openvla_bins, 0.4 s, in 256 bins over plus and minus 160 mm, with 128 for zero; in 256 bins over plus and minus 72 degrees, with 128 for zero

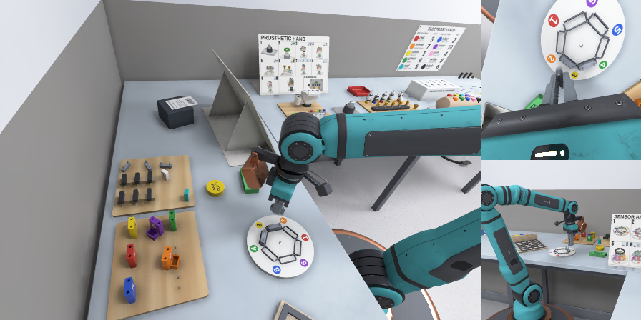R 99 123 636, -11 75 66, -41 57 -71, 11. Camera 1353, 10 -75 -65

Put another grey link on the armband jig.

145 157 134 126 142 140 0
